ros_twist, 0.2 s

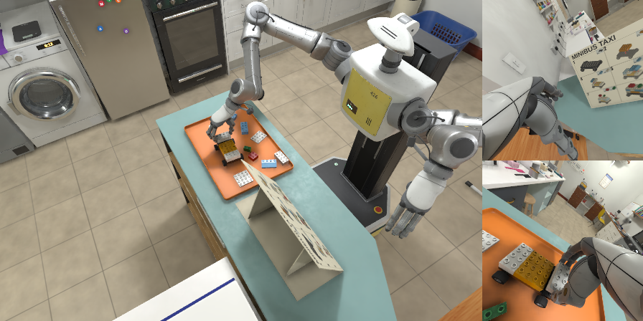R 663 -235 78, 0 0 -100, 100 -7 0, 57, tips 13 15 134, 25 88 135, 6 88 135, -11 46 60. L 424 460 290, 0 0 -100, -91 -42 0, 104, tips 9 10 133, 25 -112 135, 6 -113 135, -11 -113 131. Base. Camera 977 633 1089, -25 -55 -79, -88 47 -5

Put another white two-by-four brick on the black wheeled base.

right_twist: {linear: {x: -0.001, y: 0.011, z: -0.037}, angular: {x: -0.01, y: 0.04, z: 0.05}}
right_gripper: {position: 0.043}
right_thumb: {thumb_x: 0.000, thumb_y: 0.000, thumb_z: 0.000}
right_index: {index_x: 0.000, index_y: 0.000, index_z: 0.000}
right_middle: {middle_x: 0.000, middle_y: 0.000, middle_z: 0.000}
right_ring: {ring_x: 0.000, ring_y: 0.000, ring_z: 0.000}
left_twist: {linear: {x: 0.000, y: 0.000, z: 0.000}, angular: {x: 0.00, y: 0.00, z: 0.00}}
left_gripper: {position: 0.104}
left_thumb: {thumb_x: 0.000, thumb_y: 0.000, thumb_z: 0.000}
left_index: {index_x: 0.000, index_y: 0.000, index_z: 0.000}
left_middle: {middle_x: 0.000, middle_y: 0.000, middle_z: 0.000}
left_ring: {ring_x: 0.000, ring_y: 0.000, ring_z: 0.000}
cmd_vel: {linear: {x: 0.000, y: 0.000}, angular: {z: 0.00}}
